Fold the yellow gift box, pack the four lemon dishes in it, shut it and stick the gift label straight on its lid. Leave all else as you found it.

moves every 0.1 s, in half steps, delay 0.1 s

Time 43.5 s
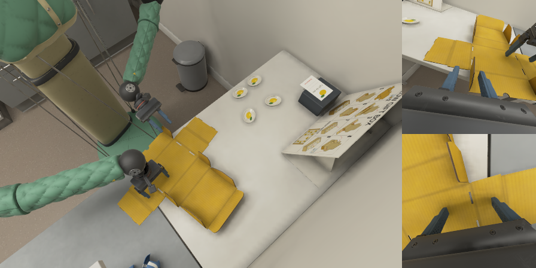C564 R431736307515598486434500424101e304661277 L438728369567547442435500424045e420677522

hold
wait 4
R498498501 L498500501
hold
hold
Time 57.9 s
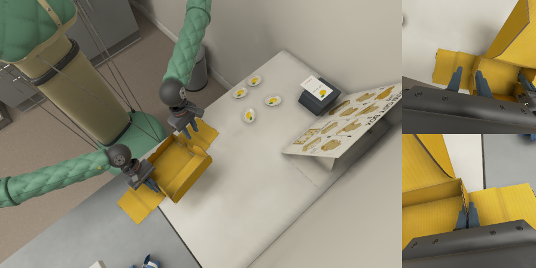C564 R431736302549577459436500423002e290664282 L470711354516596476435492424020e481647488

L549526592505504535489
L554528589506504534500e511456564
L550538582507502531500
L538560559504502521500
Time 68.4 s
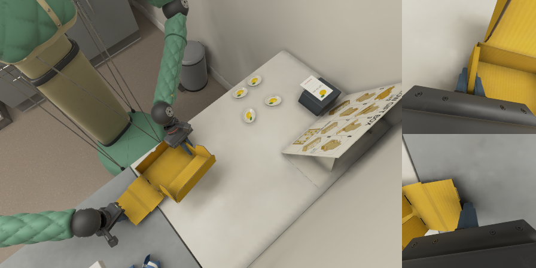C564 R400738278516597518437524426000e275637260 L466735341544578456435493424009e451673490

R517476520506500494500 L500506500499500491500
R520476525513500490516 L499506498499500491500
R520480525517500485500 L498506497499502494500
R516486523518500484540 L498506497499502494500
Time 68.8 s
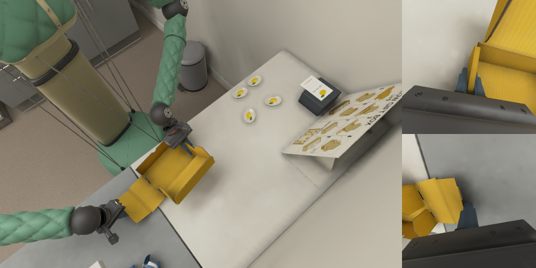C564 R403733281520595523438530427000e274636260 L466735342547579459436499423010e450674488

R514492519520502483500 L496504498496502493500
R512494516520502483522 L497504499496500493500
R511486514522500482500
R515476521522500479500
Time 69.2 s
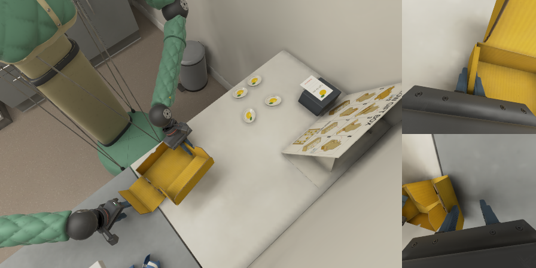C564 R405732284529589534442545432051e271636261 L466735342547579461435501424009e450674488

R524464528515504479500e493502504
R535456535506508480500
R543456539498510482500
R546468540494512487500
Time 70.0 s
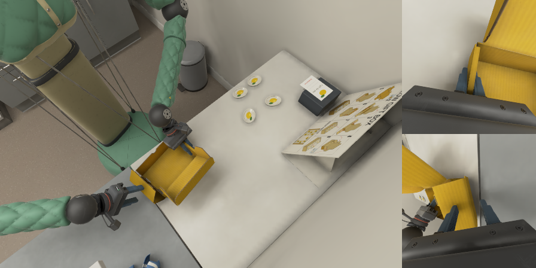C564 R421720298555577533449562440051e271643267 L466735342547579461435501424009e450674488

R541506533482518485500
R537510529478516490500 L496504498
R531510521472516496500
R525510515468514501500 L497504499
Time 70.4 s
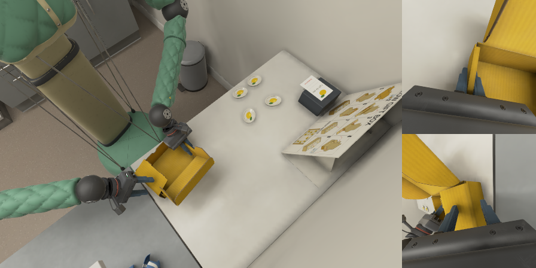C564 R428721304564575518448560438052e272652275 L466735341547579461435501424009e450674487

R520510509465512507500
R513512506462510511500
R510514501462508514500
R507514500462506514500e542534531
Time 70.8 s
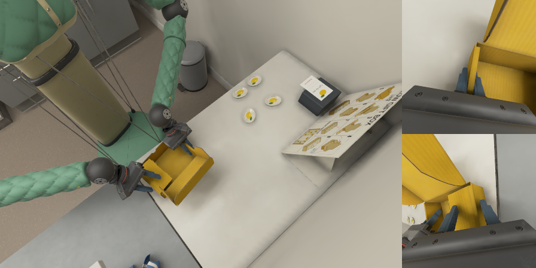C564 R433723306562578495441542431052e276664286 L466735341547579461435501424009e450674487

R507514500462504514500
R506518499462504514492
R505520497462502514500
R501522495465502512468
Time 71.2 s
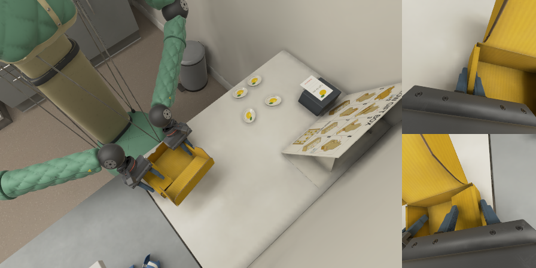C564 R434726305553579468435513425045e284672294 L466735341547579461435501424010e450674487

R496520493479500508500
R492518495495498503490
R489518493501500502490
R487520489501502502491e498496492
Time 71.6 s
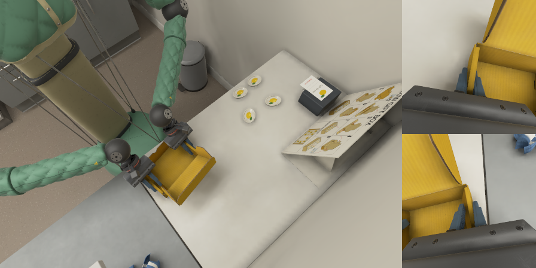C564 R433728303550576458435500424018e285672294 L466735342547579462436501423010e450674487

hold
R489522490
R490528492
R490538492
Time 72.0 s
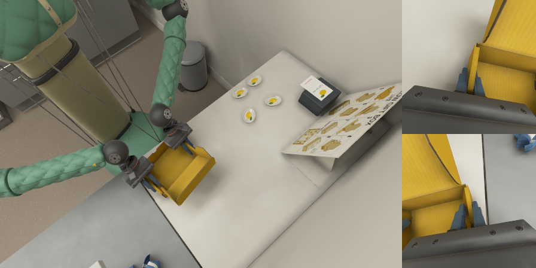C564 R433728303551576459436502424017e284671293 L466735342547579461436501423010e450674487

R490546492
R490554492
R490564492
R489566490499502510500
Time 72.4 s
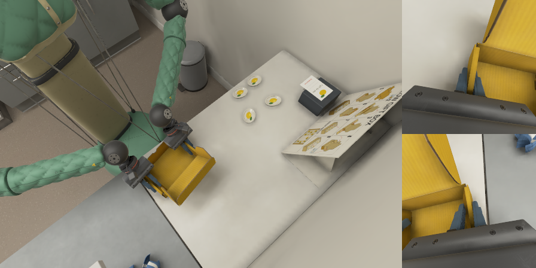C564 R433729303553574459436503423019e283672294 L466735342547579461436501423009e450674487

R488570491
R487570489
R487564489
hold
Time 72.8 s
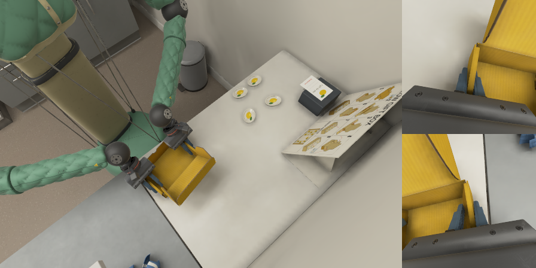C564 R433733303553574459436503423023e283673296 L466735342547579461436501423009e450674486

hold
hold
hold
hold
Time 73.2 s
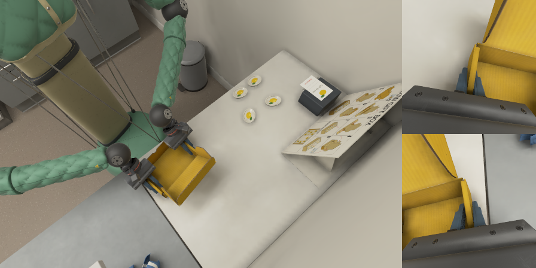C564 R433734303552575459436503424016e284673296 L466735342547579461436501423009e450674487

R492526491
R496510490
R498494489497500507500e513494487
R503480489498498504490
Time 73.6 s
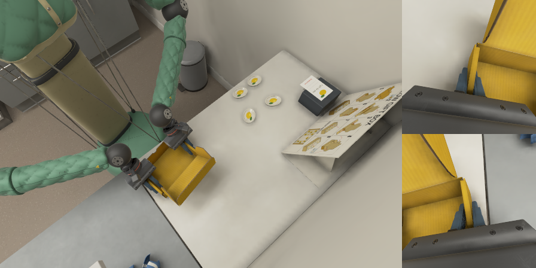C564 R433734302550577459435502424014e284673294 L466735342547579461436501423010e450674487

R505478492498498501496
R503486501497500499500
hold
hold
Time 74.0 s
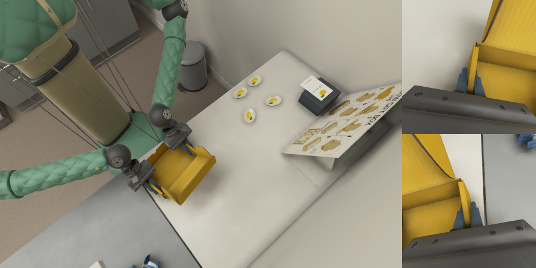C564 R433732300549577459436499423009e285672293 L466735341548578460436500423010e450674488

R502504503
R502514503
R502518503
R502518503
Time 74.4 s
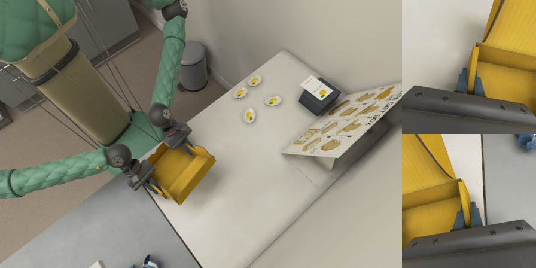C564 R433733301549576459436499423009e285672293 L466735341548578460436500423010e450674487

R503520505
R500526504
R500532504
R500534504
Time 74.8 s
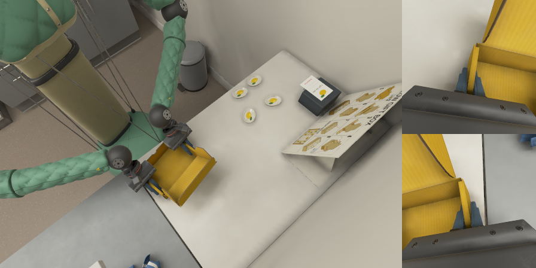C564 R433735300550577460437500423010e285672294 L466735341548579462437501423010e450674487

R500534504
hold
hold
hold
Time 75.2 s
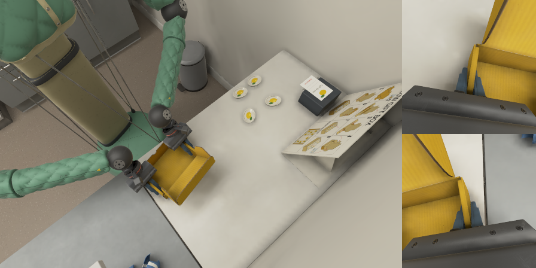C564 R433736301548579461437500422010e286672294 L466735341548579462437501423010e450674486

R504508502494502494534 L496498500494506494535
R502482503e499502503 L494486501
R493442511e490492492 L485452507497510495500e518484515
R482406516494498494500 L482420516501512497500e532472518
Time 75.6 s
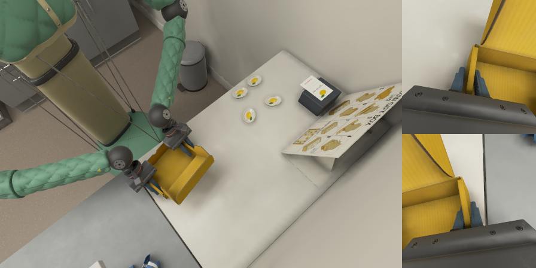C564 R433734301548579461437500422022e285672292 L465734341548578461436501424043e451674488

R475400517496484505500 L485404521508520502500e552458515
R476416507496472512500 L497416523515526505500e565450510
R476428484496466516500 L530442531520530506500
R475440463497464518500 L561470538521532508508
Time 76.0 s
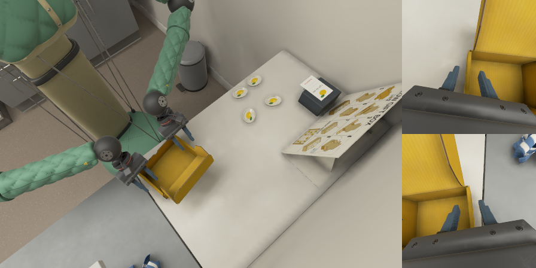C564 R428715304550580465448495415044e282662281 L464716346541582460425505434045e463664492

R477452446500466519500 L574490544521530508500
R478460436500466519500 L575496546519530507516
R489466432499466517500 L573500547519530507500
R504468434499466517500 L573498547520530506508e553434514
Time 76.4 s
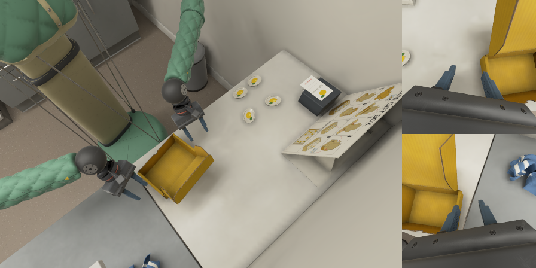C564 R424705291546586476472489405044e279645265 L479714354528589465412509454061e475650499

R524474436499466517500 L576498547521530508500e552434508
R540480438497464518503 L578500546521530508509
R554486443497464518500 L576502547521530508500
R559486447499466517500 L576500547520530506503
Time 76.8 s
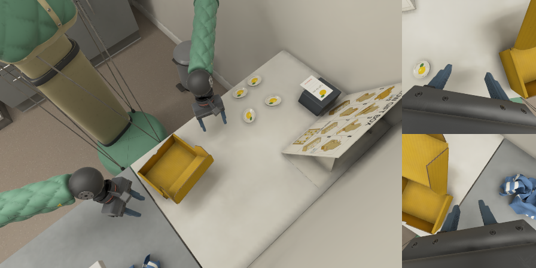C564 R430701278539591486499485401047e288636257 L495715364516595474403510476078e485637502

R561488454499466517500 L574500548520530506500
R561488454497466518500 L574502548521530508500
R559488455497466518500 L572508545520530509500
R561488454499466517500 L572516545520530506500
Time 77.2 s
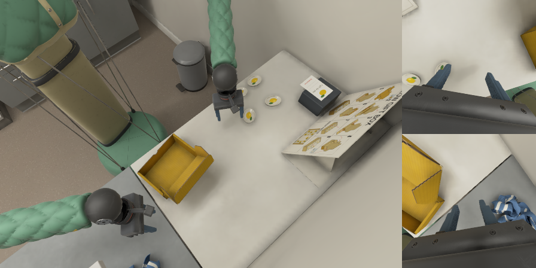C564 R442699268531595493522486403047e300633253 L509715372508599485400507496081e489630502

R562490460499466517500 L567526544520530506500
R567490468497464518503e611484498 L566532542519528505500
R571492489497464518500 L554530535512518504500
R570494511496466516500 L540522527505508501500
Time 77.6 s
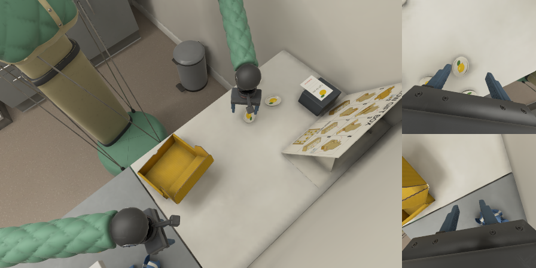C564 R457698259518598499550490414050e324629252 L525722382500600499402500520081e493626498

R562498537498466515500 L519512516
R556498553498466515500 L504502507
R547500562499468517500
R547502570498470515500
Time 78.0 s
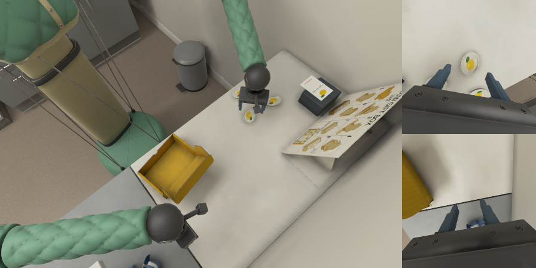C564 R471698267506600501571496429050e343628256 L530724384500600500402500522081e493626499

R551504579498482508500
R554504589
R546502580
R533498562500500500500e559506532
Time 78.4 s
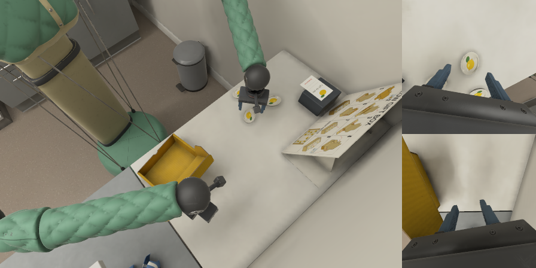C564 R482699284500600500578500438050e358631263 L530724384500600500402500521081e493626498

R514496531 Le505500481
hold
R497498499
hold
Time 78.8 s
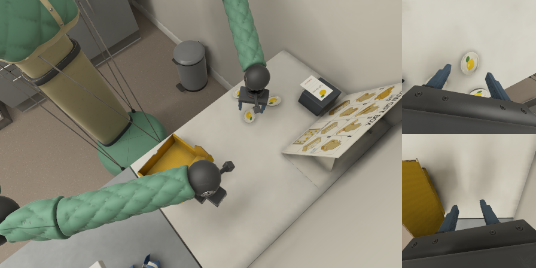C564 R485699290500600500578500438050e361630264 L530724384500600500402500521081e493626498

hold
hold
L498496501
R495498499
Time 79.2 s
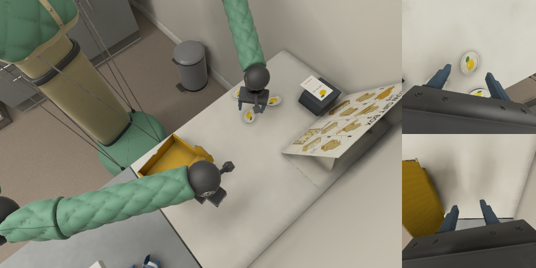C564 R485699290500600500578500438050e361631265 L530724384500600500402500521081e493626498

hold
hold
R497496499
L498496501
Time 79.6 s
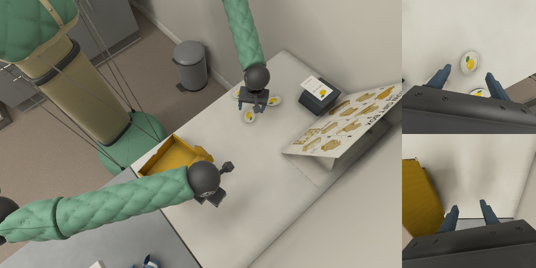C564 R485699289500600500578500438050e360631264 L530724384500600500402500521081e493626498

L498512501
L495540499
L492558498
L495558499
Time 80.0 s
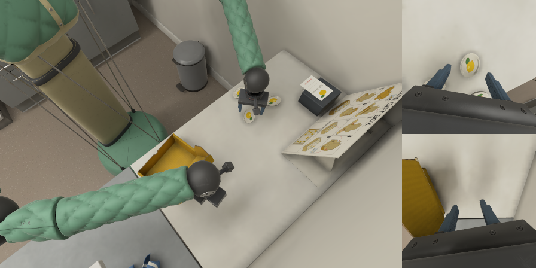C564 R485699289500600500578500438050e361631264 L529730384500600500402500522081e492627497

L498544501499502498500
L497528499
L497514502
L497504499
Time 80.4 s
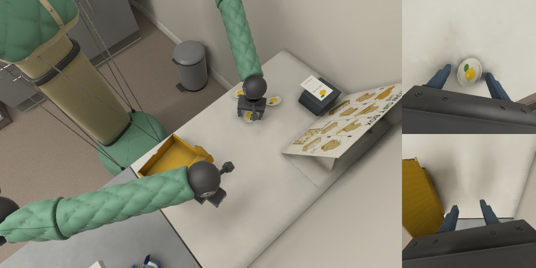C564 R485699289500600500578500438050e360631264 L529739384500600500403500522081e490632494

hold
hold
L498496501500500500460
L498496501500500500460
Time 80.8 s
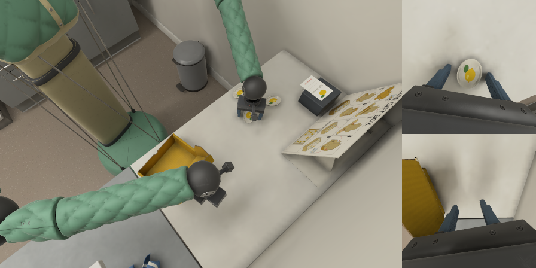C564 R485699289500600500578500438050e361631264 L529739384500600500403500522072e490632494

L498496501500500500466
hold
hold
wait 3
L497450499500498500500
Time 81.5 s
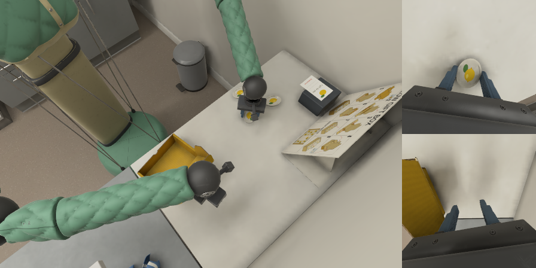C564 R485699289500600500578500438050e361631264 L529739384500600500403500522052e490632494

L495404499500494500500
L491380494500484500500e522460513
L476394487500476500500
L451420466502470499500
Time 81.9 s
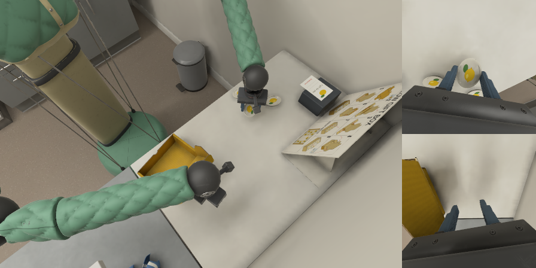C564 R485699289500600500578500438050e360631264 L528722384500600500401500515052e492627499

L422456449501470502500
L405480436500470500500
L405492436500470500500
L403498437500470500500e490540441
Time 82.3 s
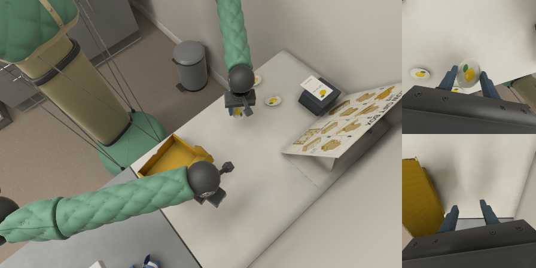C564 R485699289500600500578500438050e360631264 L513713373500600500400500493052e493628496

L403498437500470500500e487538437
L402498436500470500500e484542435
L402498436500468500500e480546433
L404498439500470500500e477546432
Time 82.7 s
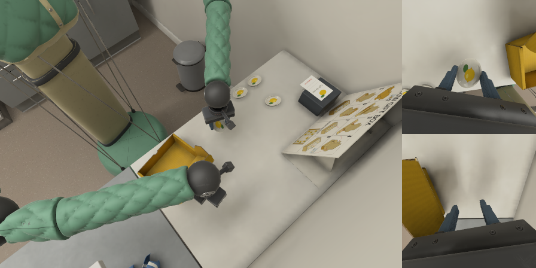C564 R485699289500600500578500438050e361630264 L493714360500600500404500471052e490635486

L402498436500470500500e475546429
L403496437500470500500
L400498437500470500500
L402498436500470500500
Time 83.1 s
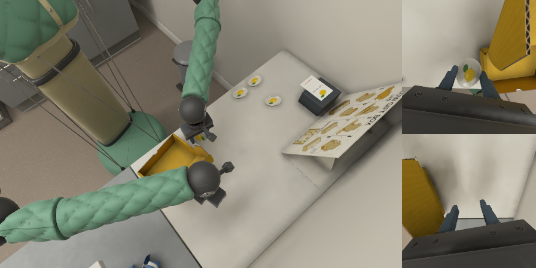C564 R485699289500600500578500438050e361631264 L470714345500600500415500448052e483647470

L405498436500470500500
L403498437500470500500
L407504440499470498500e456540424
L417528448499470498500e449540432
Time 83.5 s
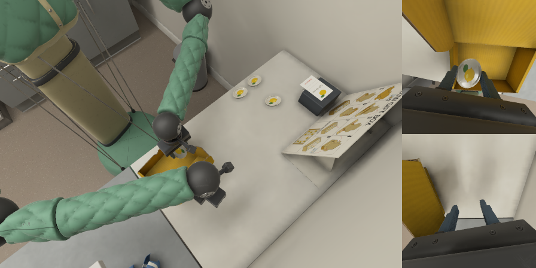C564 R485699289500600500578500438050e361631264 L451714332500600500428501431052e474657456

L434558461500472500500e445542449
L461588479498482501500e452538471
L487598494e466530486
L501584502e476520491
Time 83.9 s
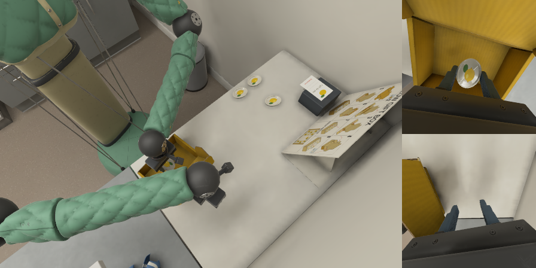C564 R485699289500600500578500438050e361631264 L442731326500600500438501421052e464665450

L503558505
L502526503
L499506503500500500518
hold
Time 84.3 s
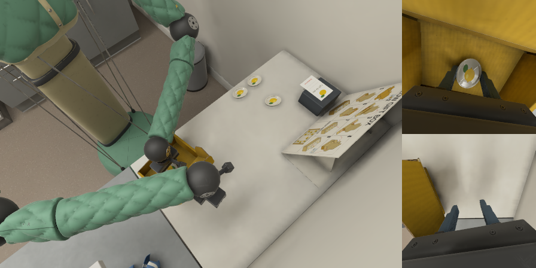C564 R485699289500600500578500438050e361631264 L442739326500600500438500422052e462666450

L499500503
hold
hold
L499498503
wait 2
L499454503
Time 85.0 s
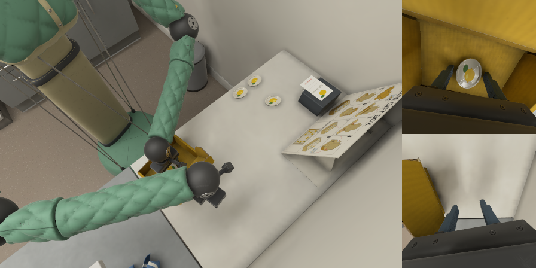C564 R485699289500600500578500438050e361631264 L442739326500600500438500422070e462666450

L499410503500498500500
L507386507499488498500e528476499
L514398519500476500503e524482509
L534428545500470500500e521488534
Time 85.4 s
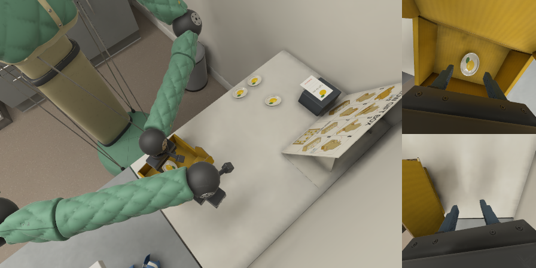C564 R485699289500600500578500438050e361631264 L443722327501600500443500418070e465664451

L556458569500470500504e519490561
L570484584500470500500e516490579
L571494586500470500500e513488579
L574498586500468500500
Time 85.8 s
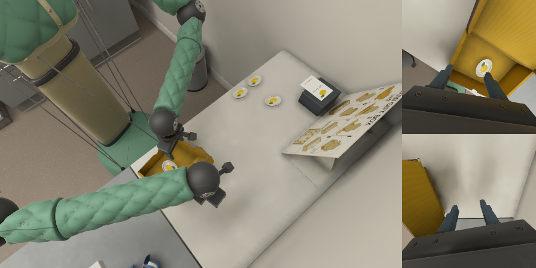C564 R485699289500600500578500438050e361631264 L455715340500600500462500408074e469661464

L570498584500470500504
L569498582500470500500
L570498584502470499500
L572496583502470499500e509476569
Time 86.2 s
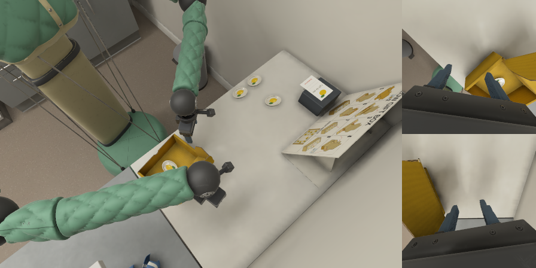C564 R485699289500600500578500438050e361631264 L472714360500600500486500401078e471658487

L570498584500470500500e508474568
L573496584500470500500e506474567
L570498584500470500503e501478563
L569496582500470500500e501476560
